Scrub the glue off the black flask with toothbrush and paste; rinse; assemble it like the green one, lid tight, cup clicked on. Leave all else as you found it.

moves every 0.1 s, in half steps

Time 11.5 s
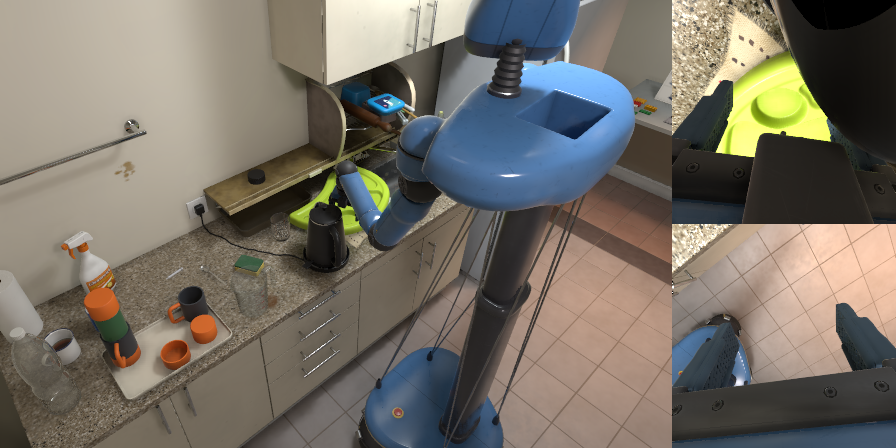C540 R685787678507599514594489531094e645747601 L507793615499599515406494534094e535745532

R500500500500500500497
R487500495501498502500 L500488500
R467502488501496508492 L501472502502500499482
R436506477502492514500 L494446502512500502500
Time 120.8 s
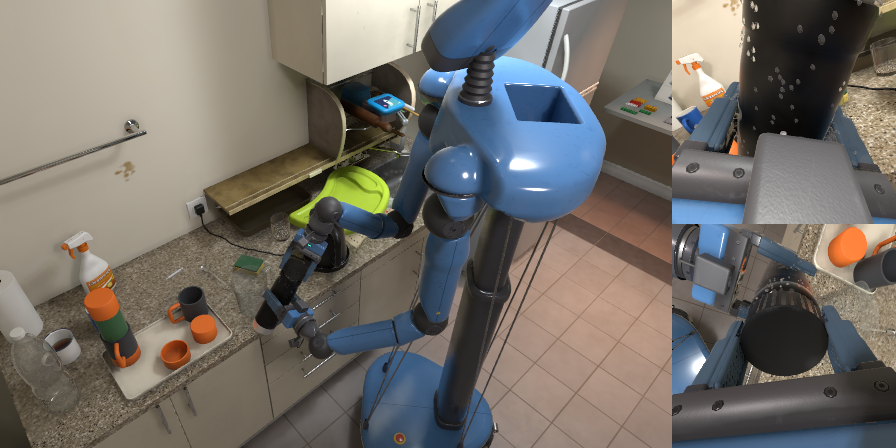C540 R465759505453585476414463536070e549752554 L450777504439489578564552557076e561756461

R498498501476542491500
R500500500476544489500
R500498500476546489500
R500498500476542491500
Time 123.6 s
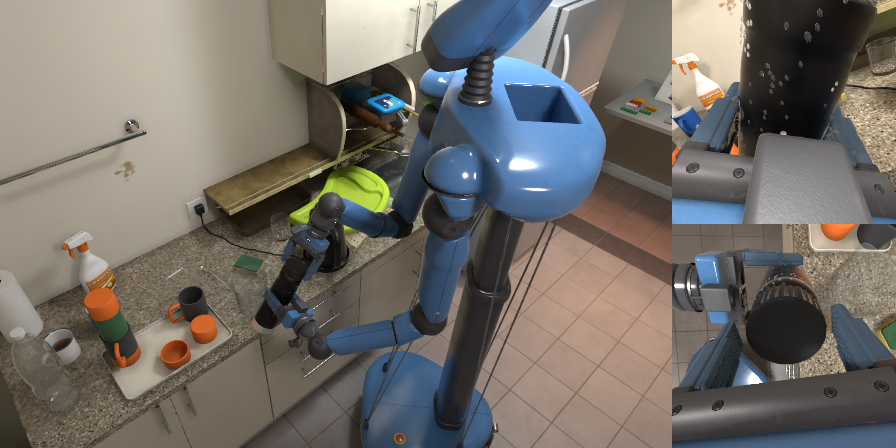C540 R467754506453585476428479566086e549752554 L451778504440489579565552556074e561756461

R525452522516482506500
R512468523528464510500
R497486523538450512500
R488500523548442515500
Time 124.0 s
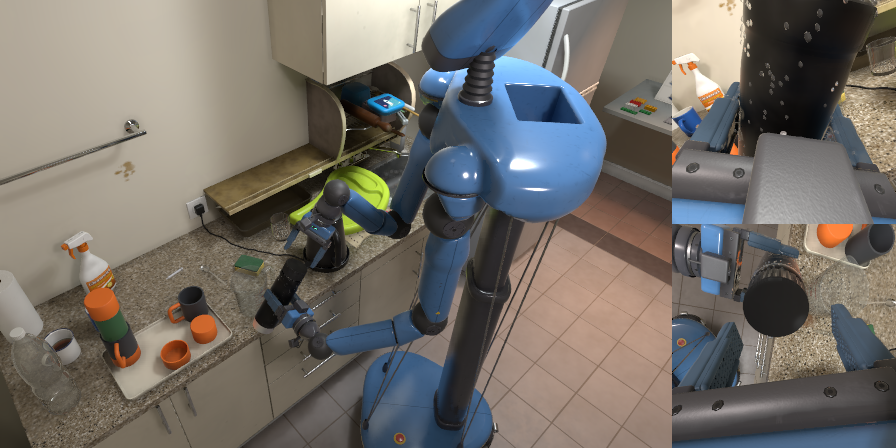C540 R470747511453586480416463540086e547751552 L451778504440489579565552556074e561756461

R484506524552436515500
R483504522553432512500
R484502524552434510500 L507498501500502500500
R484502524551434508500 L517496504503506497500
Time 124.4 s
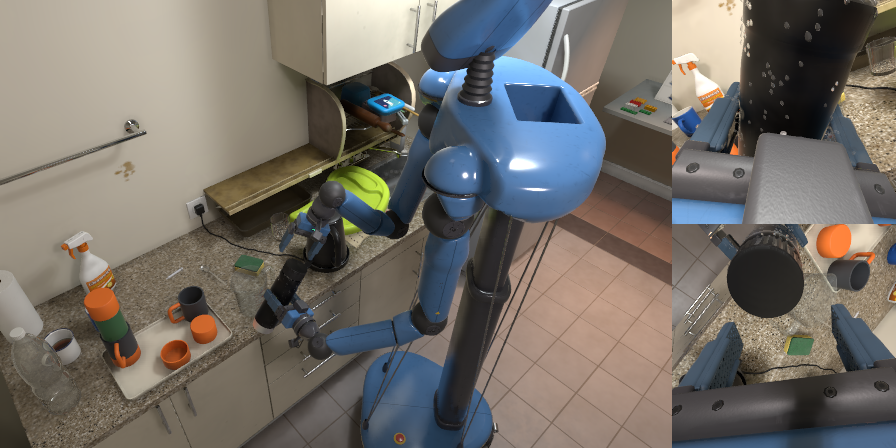C540 R466748516451587491416451479086e545751552 L451778504441489580565552556074e561756461

R484500524553432506495 L536494508504516490500
R484498524552432504500 L558492514507528480500
R485498522554434503490 L574488516509536475500
R483496522553434501500 L586486518507540471500
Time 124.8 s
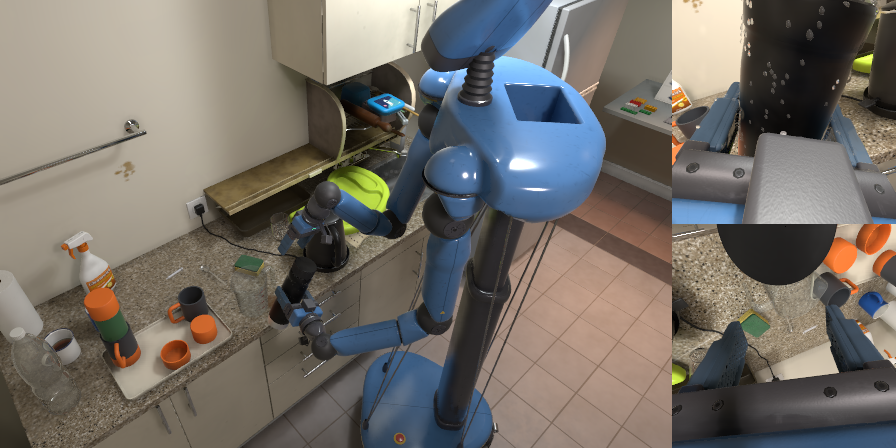C540 R462748521450587501443468424076e543750551 L463776507455492589581539544074e565756461

R483494522554432499494 L590486518504544468500
R484494524554432499500 L590484516502544469500
R484492524553434497495 L590484516499544468500
R484490524554434494500 L590484516499542468500
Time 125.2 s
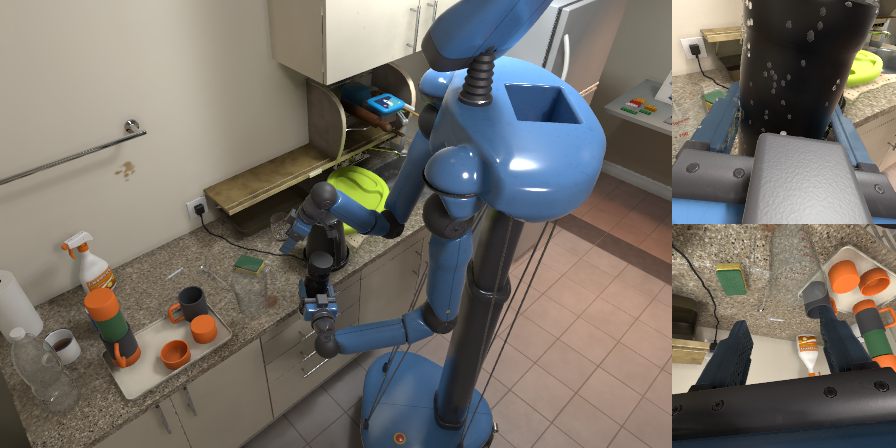C540 R458747527449585511489506401065e541749550 L482773510485499599598516515074e568756462

R483490522555434492494 L575484513499534472500
R483490522554436490500 L554488510498524479500
R485488522555436487495 L533492506499514487500
R485488522555436485500 L513496501500506496500
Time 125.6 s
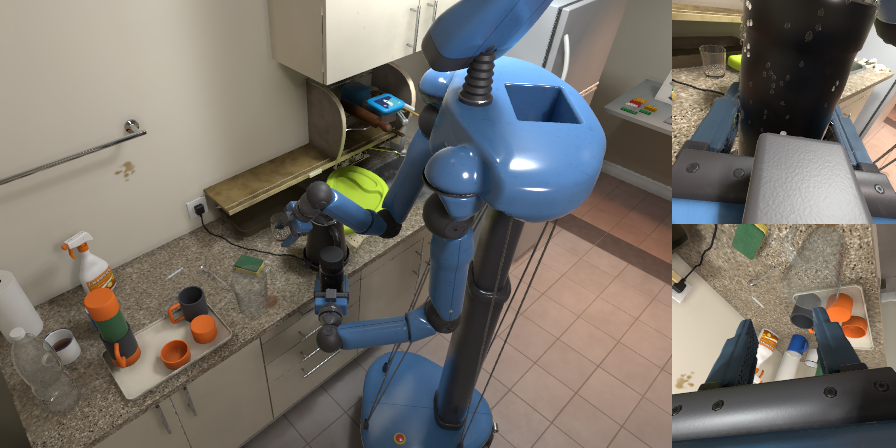C540 R455745532448583520538544418054e539748549 L495771512504501600600499496074e571756462

R485486522555436485495
R483484522556438483500
R483484522557438480494
R484482520557438480500
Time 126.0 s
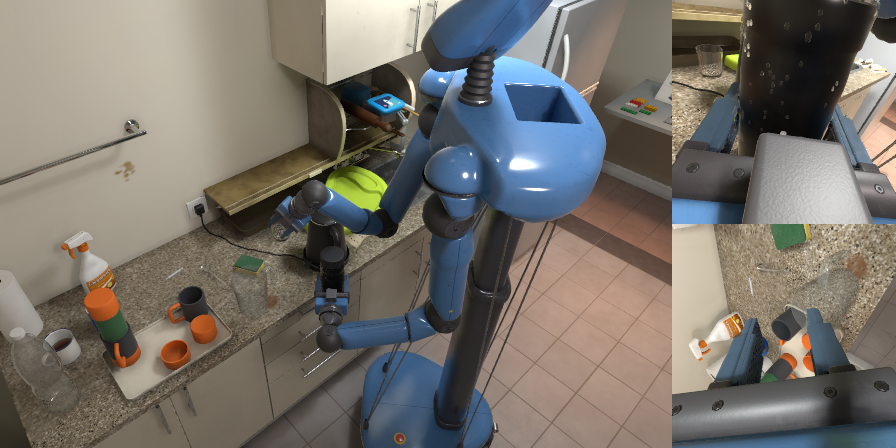C540 R451742537447580529573560469043e536746548 L495771512505501600600499495074e570756462

R486482519556440478495 L501498502
R486480519555440476500
R484480520555442476494
R484480520554444475500
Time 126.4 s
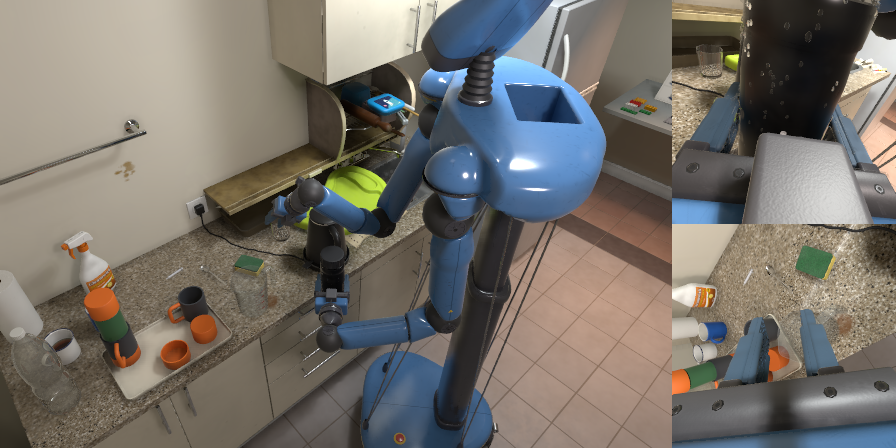C540 R447737541445575537583546530032e534745547 L495771512505501600600499495074e570756462

R489482515547454478500
R494486511532468484500
R496492506519482490500
R499496503509492496500
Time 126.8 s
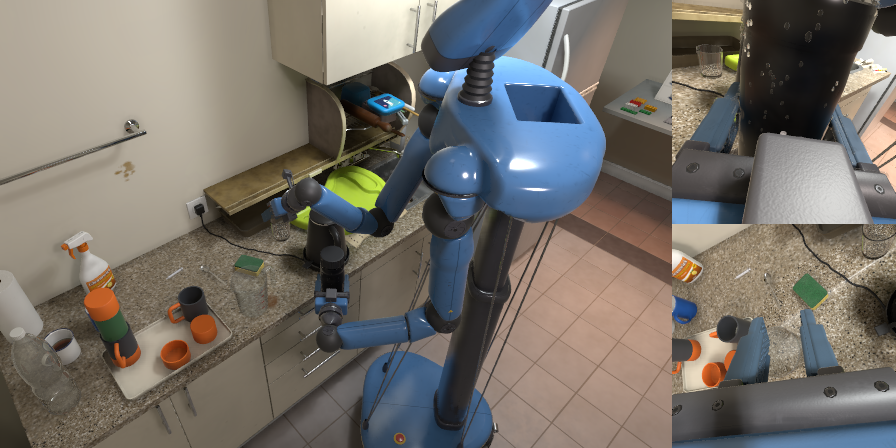C540 R445735543445572543576523560032e532744547 L495771512505501600600499495074e570756462

hold
hold
hold
hold
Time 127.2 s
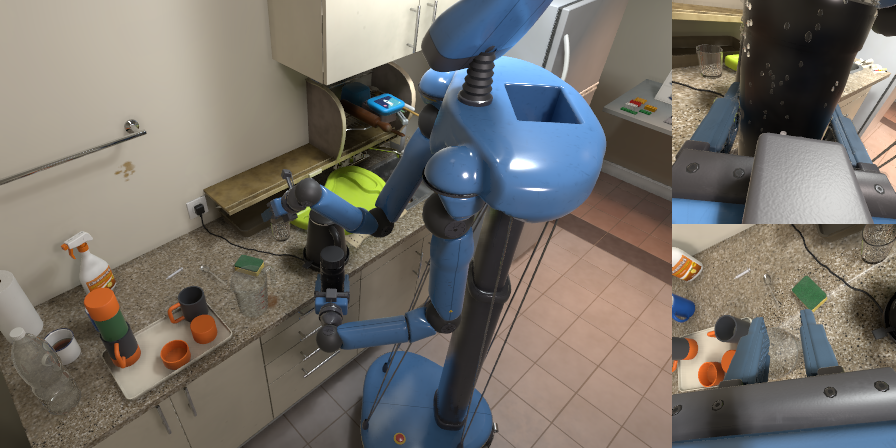C540 R445734543444571543576523561032e532744547 L495771512505501600600499495074e570756462

hold
L499498498
hold
hold
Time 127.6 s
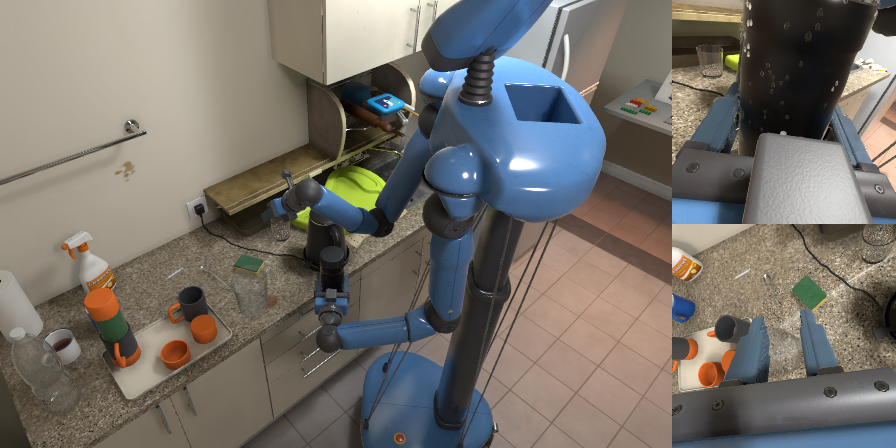C540 R445734543444571543576523561032e532744547 L495771512505501600600499495074e570756462

hold
B501501500
B504505500
B508510499
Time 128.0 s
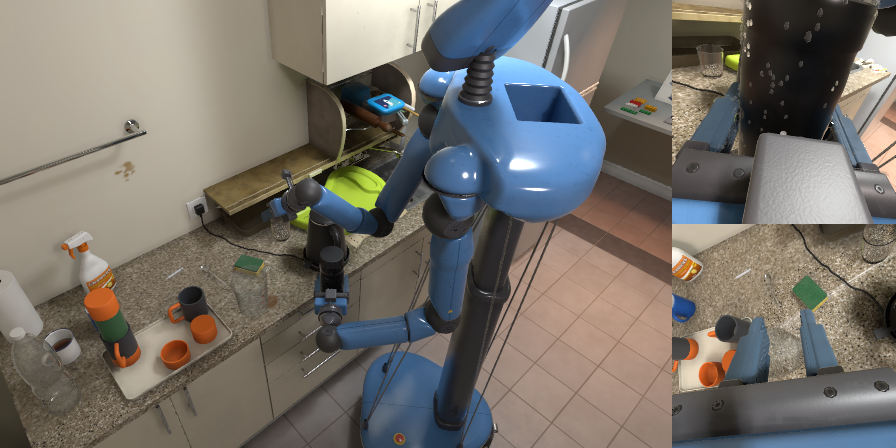C540 R445734543444571543576523561032e531744546 L494771512505501600600499495074e570756461

B512515499
B515519499
B519524499
B523529498
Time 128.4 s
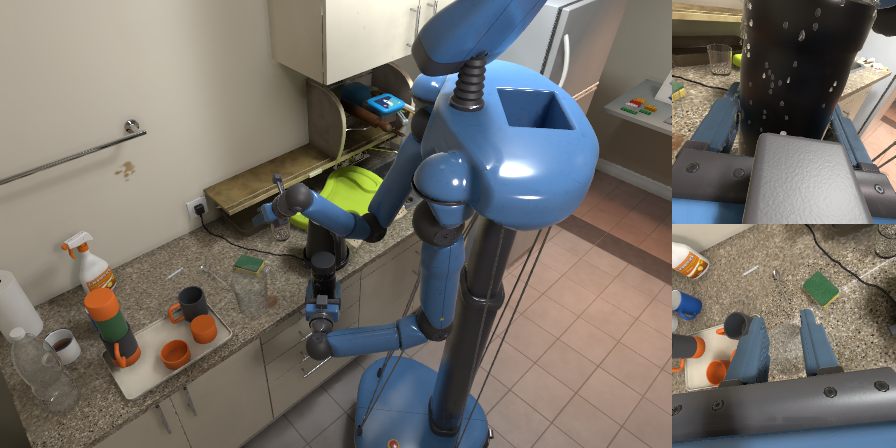C540 R438734536444571543576523561032e524744539 L487771505505501600600499495074e562756454

B526533498
B528536497
B531539497
B533541497
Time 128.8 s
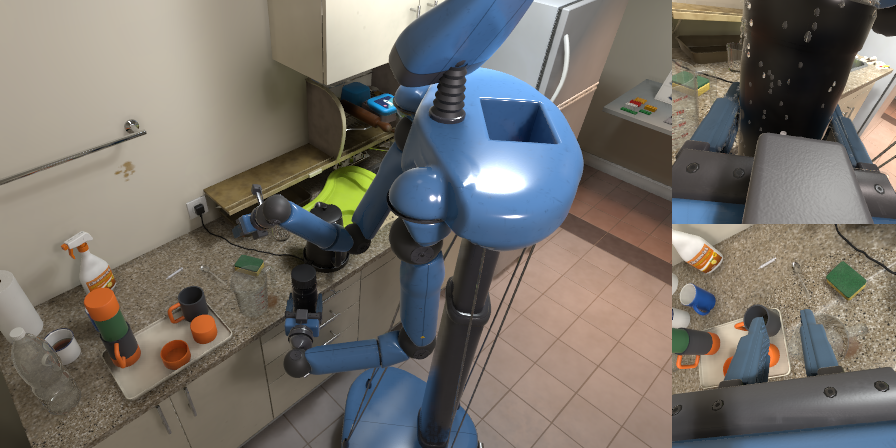C540 R424734523445571543577523560032e510744525 L473771491506501600600499494074e547756440

B535544498
B537546497
B538548497
B538548497
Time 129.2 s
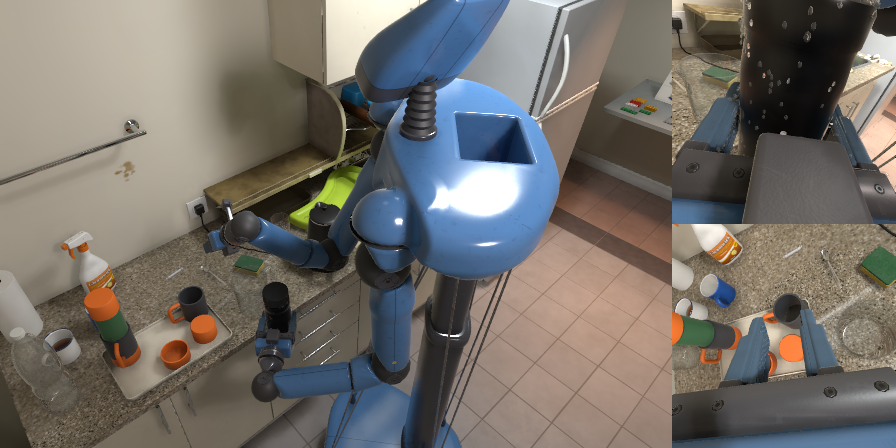C540 R405734506445571544577523559032e492744507 L454771474507501600600499493074e528756422

B538548497
B538548497
B538547497
B537546497
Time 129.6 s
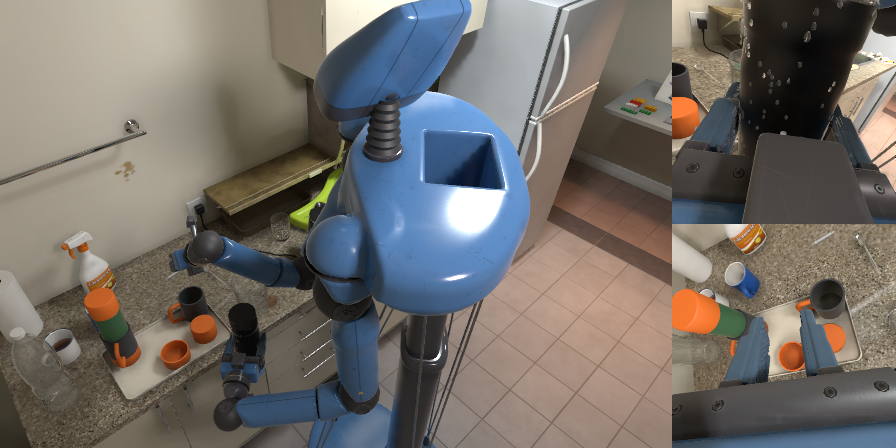C540 R385734488446571544578523559032e472744489 L434771456508501600600499492074e508756403

B535544497
B533542497
B531539498
B529536498
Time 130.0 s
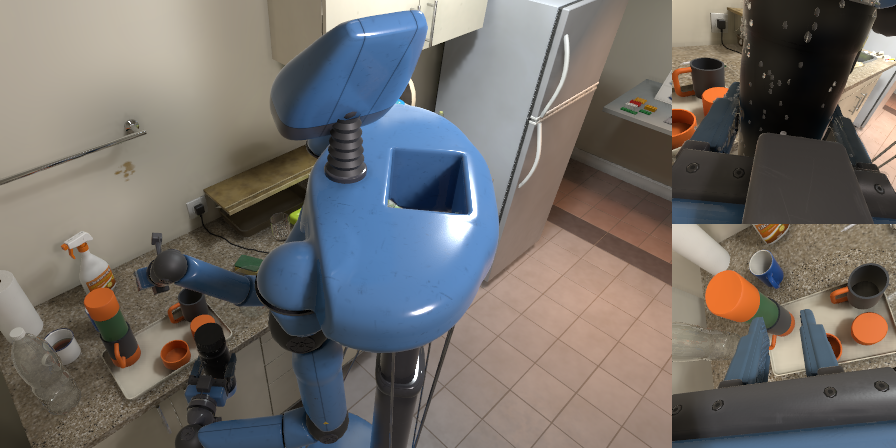C540 R368735473446571545578523558032e455744473 L416771440508501600600499492074e490756387

B526532498
B522528498
B519524498
B516520499
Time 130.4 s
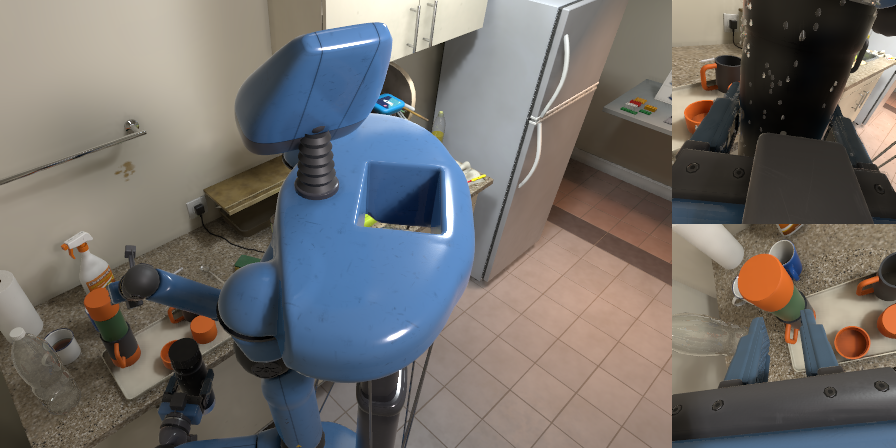C540 R356735463446571545579523558032e443744462 L404771429509501600600499491074e477756376

B512515499
B507510499
B504505500
hold
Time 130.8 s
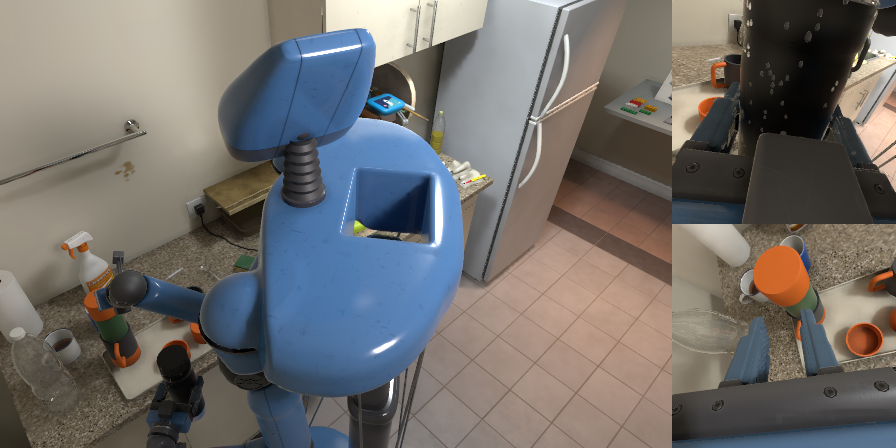C540 R351735458446571545579523557032e439744458 L399771425509501600600499491074e473756372

hold
hold
hold
hold
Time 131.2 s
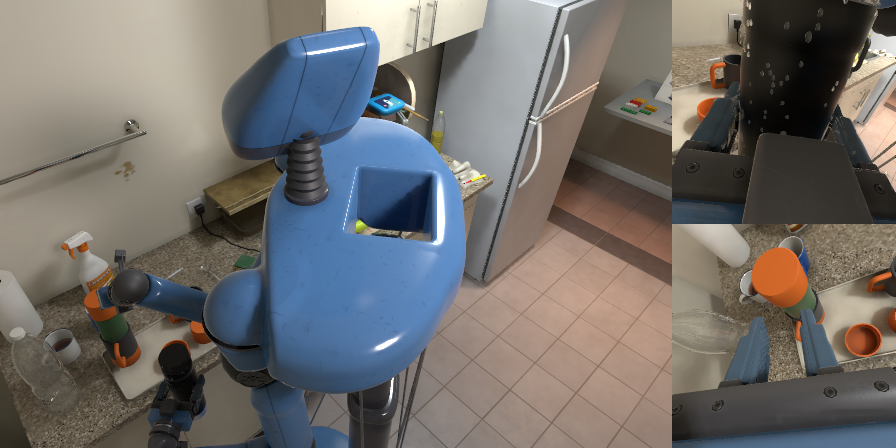C540 R352734459446571545579523557032e439744458 L400771426509501600600499491074e473756372

R499502498
R502516510502504499500
R508536523504506498500
R512566538507510495500
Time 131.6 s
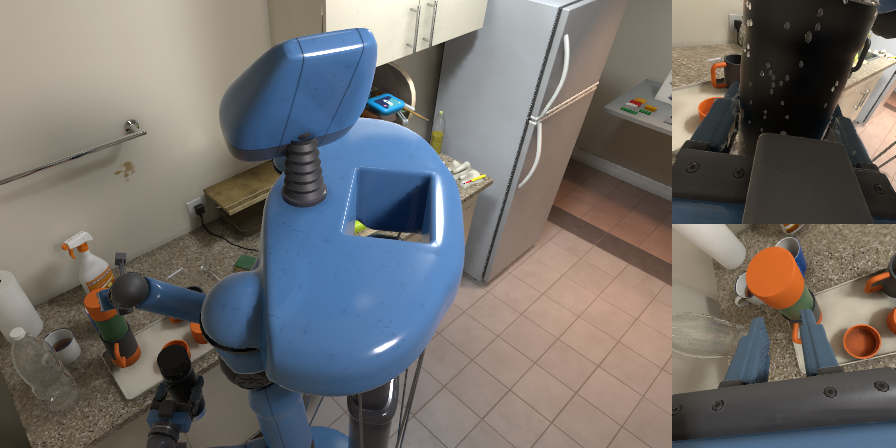C540 R352739461448571548580521556032e441746460 L399771425509501600600499491074e473756372

R516588552510516493500
R517600560512518493500
R518604562511518491500
R520608561511518491500
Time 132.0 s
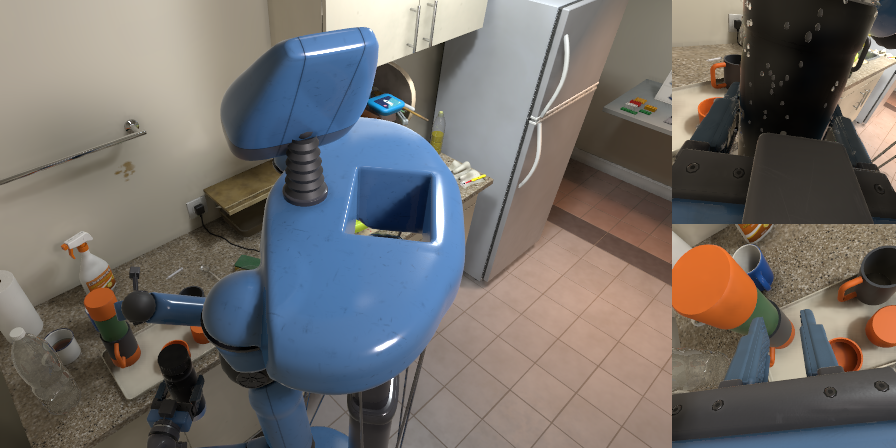C540 R355760474459569559588512546032e448750465 L400771426509501600600499491074e473756372

R520608561512518493500
R520606561513520495500
R519604559513518495500
R521600559511516495500
